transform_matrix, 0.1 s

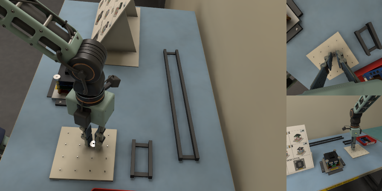R 506 -81 33, 0 0 -100, 94 -35 0, 17. Base. Camera 585 -499 675, 6 68 -73, 100 1 9
matrix: 0.349 0.937 -0.001 0.506 0.937 -0.349 -0.004 -0.081 -0.004 0.000 -1.000 0.033; gripper: 0.017
base: 0.000 0.000 0.000

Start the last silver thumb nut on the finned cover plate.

matrix: 0.349 0.937 0.000 0.506 0.937 -0.349 -0.004 -0.081 -0.004 0.001 -1.000 0.044; gripper: 0.009
